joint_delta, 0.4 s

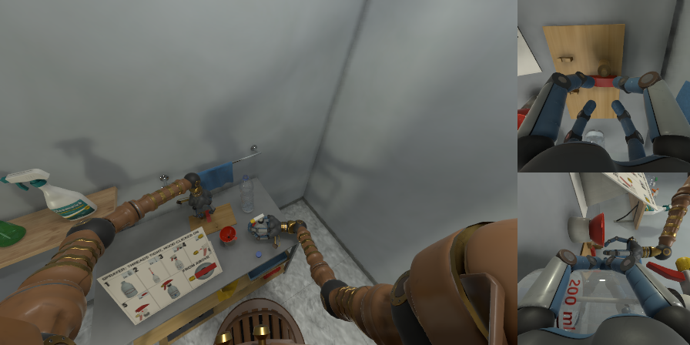R joints 52 7 -53 60 97 -81 -70, 565 -23 94, 18 98 -6, 72 -9 69, 4, tips 0 -18 174, 5 -4 173, -5 5 173, -19 2 171. L joints 41 58 -101 72 61 -71 -82, 717 241 90, 0 -1 -100, 52 85 0, 53, tips 0 36 179, 36 0 179, 0 -36 179, -36 0 179. Torso joints 574. Base. Camera 116 -10 1038, 67 -10 -74, -14 -99 0

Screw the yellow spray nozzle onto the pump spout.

R491506500486508505491496t500510495i482504488m505482487r510499495 L500500500500500500500499t500500500i500500500m500500500r500500500 B500500500
